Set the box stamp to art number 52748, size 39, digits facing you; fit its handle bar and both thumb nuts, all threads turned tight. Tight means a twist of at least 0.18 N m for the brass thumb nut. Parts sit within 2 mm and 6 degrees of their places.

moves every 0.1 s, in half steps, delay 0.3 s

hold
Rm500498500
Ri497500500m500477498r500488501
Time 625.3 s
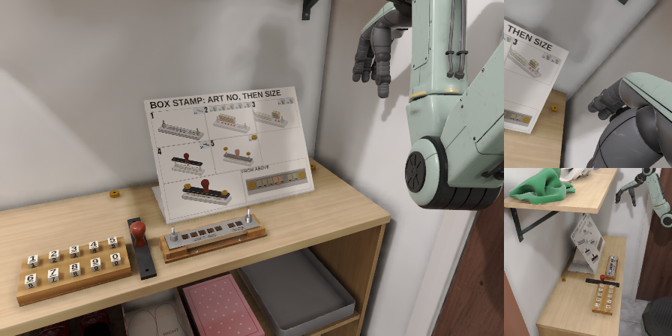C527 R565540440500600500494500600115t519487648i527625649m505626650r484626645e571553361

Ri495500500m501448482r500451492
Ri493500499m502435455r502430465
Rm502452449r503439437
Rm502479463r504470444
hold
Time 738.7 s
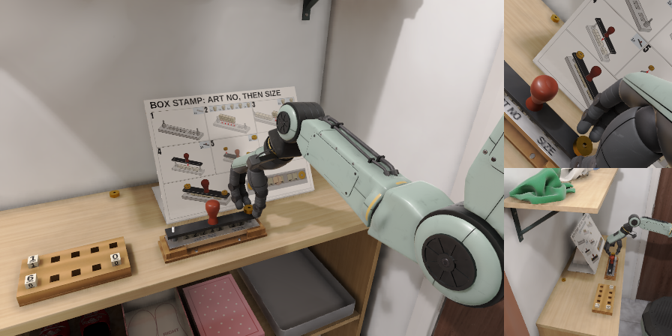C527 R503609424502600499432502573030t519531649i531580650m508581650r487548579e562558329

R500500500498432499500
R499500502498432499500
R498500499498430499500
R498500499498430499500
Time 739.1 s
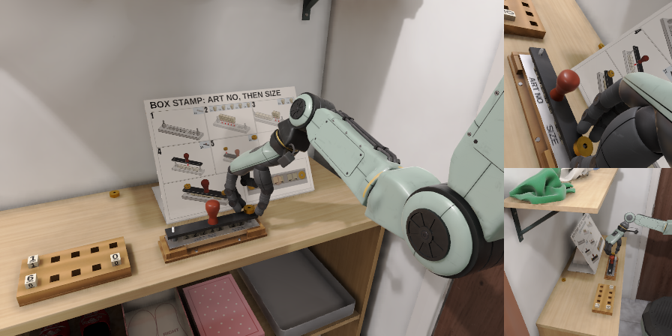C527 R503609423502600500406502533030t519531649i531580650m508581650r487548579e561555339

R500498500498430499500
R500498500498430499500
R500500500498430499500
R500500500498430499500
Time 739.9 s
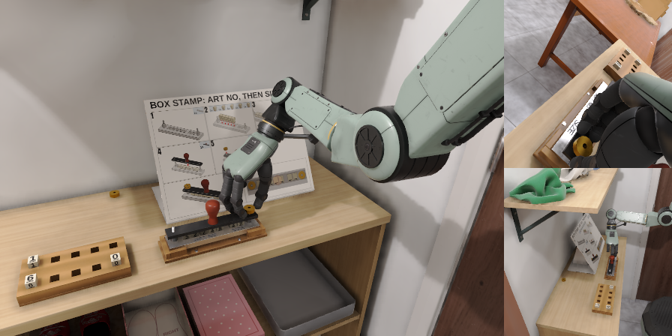C527 R502609424501600502426502433030t519531649i531580650m508581650r487548579e549539368

R500498500499436497500
R501498498499450497500
R500498500501468498500
R500498500501486498500
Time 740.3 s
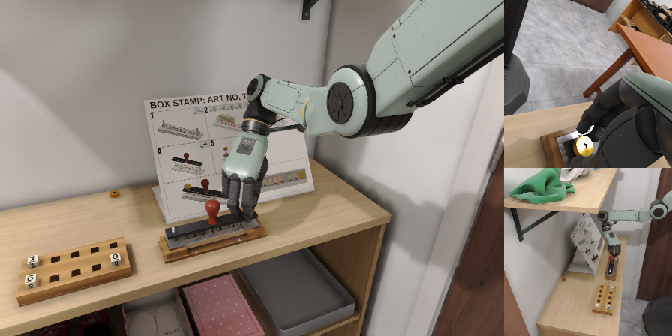C527 R502609423500600502471502404030t519531649i531580650m508581650r487548579e540528378

hold
hold
hold
R500500500500504500500t500505500i500497500m500496500
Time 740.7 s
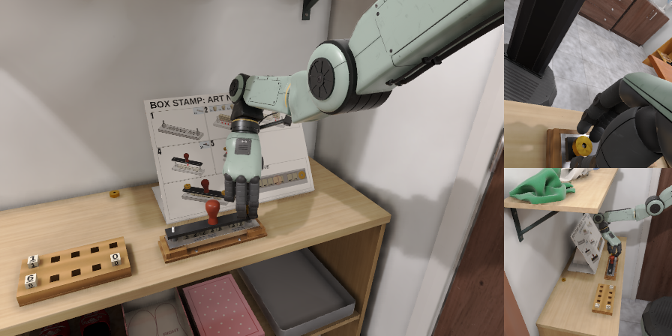C527 R502609423500600502491502400030t519531649i531580650m508581650r487548579e537525380

R500500500500508500500t500506500i500495500m500494500
Rt500506500
Rt501504499i500499500m500499499
R501500498500502500500t501508497i499499499m500499498r500501497
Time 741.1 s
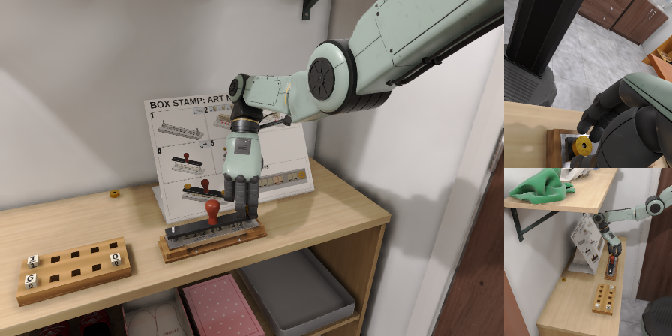C527 R502609423500600502488502401024t519534649i531577650m508577650r487548579e537525380

Rr500500496
R499500497500502500500t501508498i499497499m500498499
R498500499500504500500t502512497i499495499m500496499r500500497
R499500497500510500500t502519494i499491497m500493497r500500497
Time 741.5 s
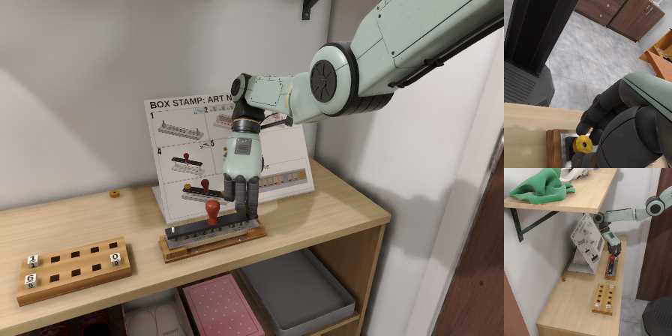C527 R502609423500600502486502401020t519537648i530576649m508575649r486549577e537526379

R501498498499518502500m500494498r500500497
R501498498499534502500i499491497r500501497
R498500499500548500500t503517495r500501497
R498500499500560500500r500501497
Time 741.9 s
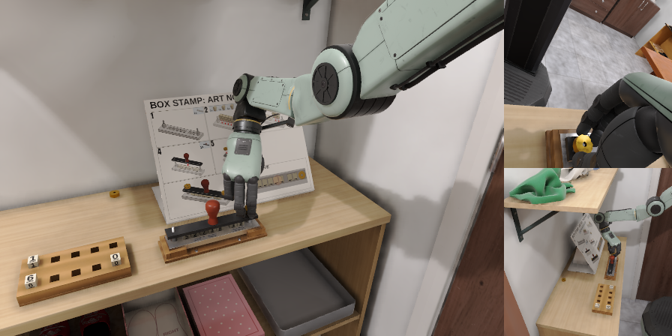C527 R502609423500600502478502402017t518538648i530575649m508572648r487549573e539527379

R501498498500568500500t504516496i499492498r500501497
R501498498500570500500t504515496
R498500499499570502500i499493498r500501498
R498500499501570503500t503513496m500496498r500501499
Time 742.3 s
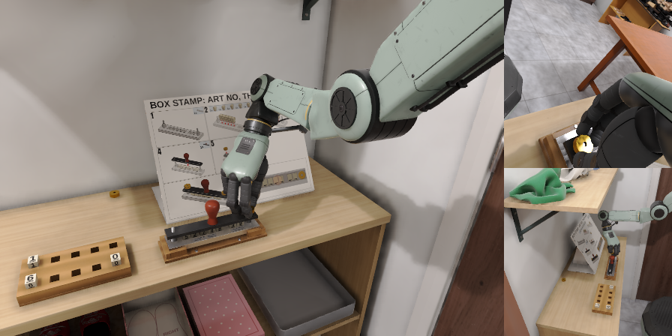C527 R502609424502600501434502425017t518538648i531575649m508573648r486550569e547537371

R501498498502570501500t503512496i499494498m500498499r500501499
R499500497502570501500t502511497i499495498
R498500499502570501500
R500498500500570500500t503512497i499495499
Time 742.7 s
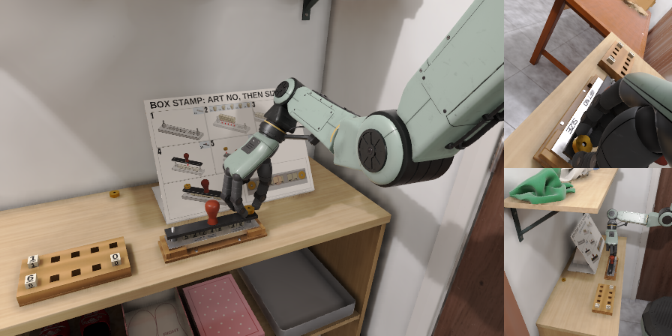C527 R502609424502600500405502469017t518538648i531575649m508573648r486551567e555547358

R500498500500572500500t504514497m499497499
R500498500502572501500i499494499m499496499
R498500499502570501500
R498500499502566501500t503512497m500496499
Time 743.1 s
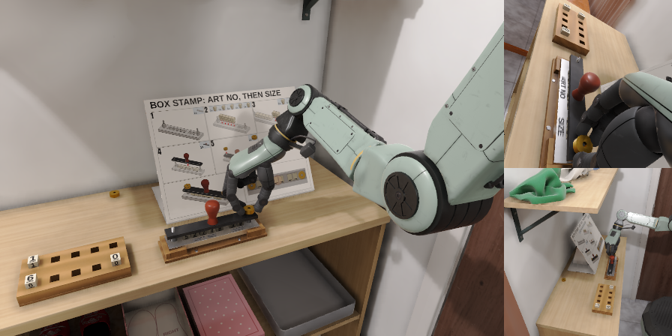C527 R503609424503600498402503522017t518538648i531575650m508573648r486552567e560554344

R499500502502564501500t503510497i499495498m500498499
R499500502503562499500t503508498i499496499
R500500500503560499500t503507498m500499499
R500498500503558499500
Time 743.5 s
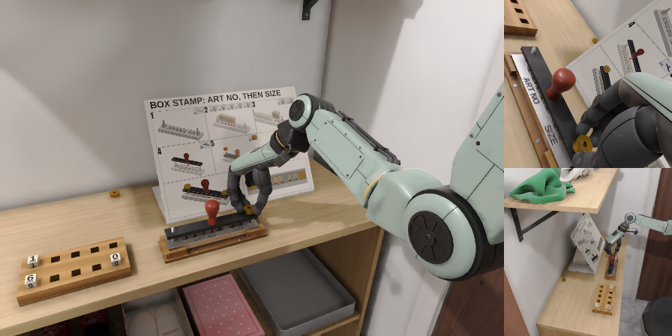C527 R503609424501600497425503566017t519538648i531575650m507573648r486552567e562557331

R499500502501558498500t502508498
R499500502500558500500i499494498m500497499
R499500502502556501500t502509498
R499500502501558498500t502510498
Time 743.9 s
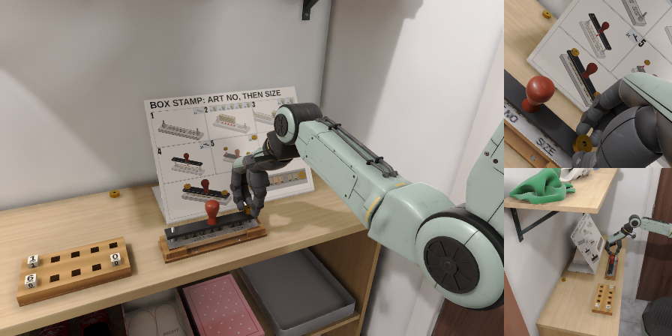C527 R503609423501600497456503590018t519537648i531576650m507573648r486552567e562558326

R500498500501560498500
R501500503501562498500
R501500503501564498500
R501500503499566497500
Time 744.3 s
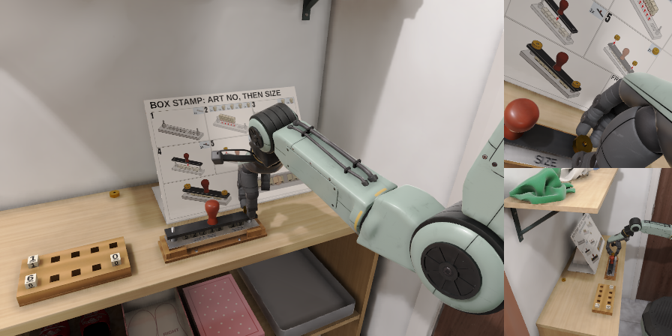C527 R503609423499600498504502600017t519537649i531575649m507572648r486552567e560558326

R501500503498568499500t502508498i499496499m500499500
R501500503498570499500
R501500503499570497500
R500500500499570497500t502508498i500497499m501500500
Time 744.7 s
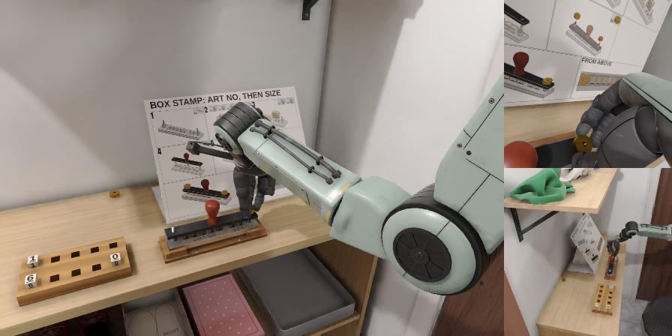C527 R503609423498600498547503588017t519537649i530575649m507572648r486552567e552556332

R502500501498566499500
R501500503498552499500
R501500503498536499500
R502500501498518499500m500499499
